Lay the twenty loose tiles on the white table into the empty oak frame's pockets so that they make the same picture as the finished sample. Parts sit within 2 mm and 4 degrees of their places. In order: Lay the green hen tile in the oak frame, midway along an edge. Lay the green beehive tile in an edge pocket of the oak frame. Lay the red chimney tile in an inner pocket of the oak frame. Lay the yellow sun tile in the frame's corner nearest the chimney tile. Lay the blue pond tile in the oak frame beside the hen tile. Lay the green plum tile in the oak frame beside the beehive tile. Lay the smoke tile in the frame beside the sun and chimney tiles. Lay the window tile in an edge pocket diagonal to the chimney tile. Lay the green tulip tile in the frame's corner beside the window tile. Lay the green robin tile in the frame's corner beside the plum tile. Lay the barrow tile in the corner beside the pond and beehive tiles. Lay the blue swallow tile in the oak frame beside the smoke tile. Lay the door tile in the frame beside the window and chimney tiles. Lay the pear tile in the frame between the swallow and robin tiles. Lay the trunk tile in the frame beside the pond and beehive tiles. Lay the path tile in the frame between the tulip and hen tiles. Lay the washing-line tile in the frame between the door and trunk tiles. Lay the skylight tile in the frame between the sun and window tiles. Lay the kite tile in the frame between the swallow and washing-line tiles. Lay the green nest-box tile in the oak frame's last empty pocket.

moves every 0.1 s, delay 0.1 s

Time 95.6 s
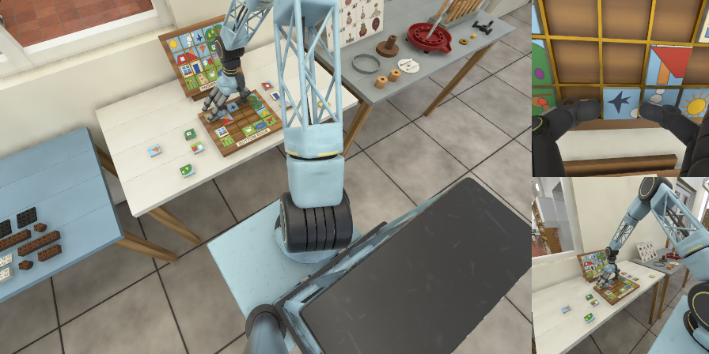C563 R463700438491600497415491448046t500464657i530621660m500534660r470620660e515546376

Ri500504497
hold
hold
R500497500
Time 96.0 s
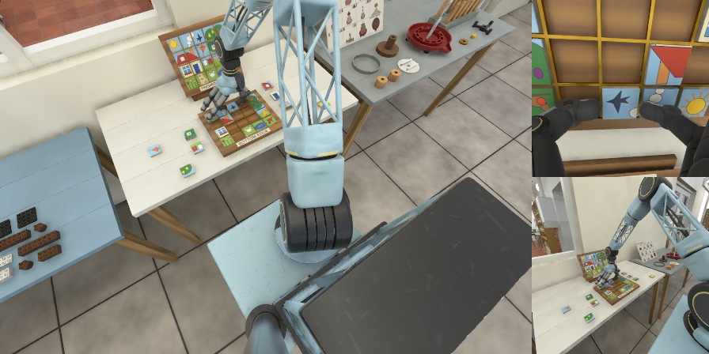C563 R463700438491600497415491448047t500464657i530625656m500534660r470624657e515547376

R500493500
R503490501500503500500
R510489504500509499500
R528489512499525499500
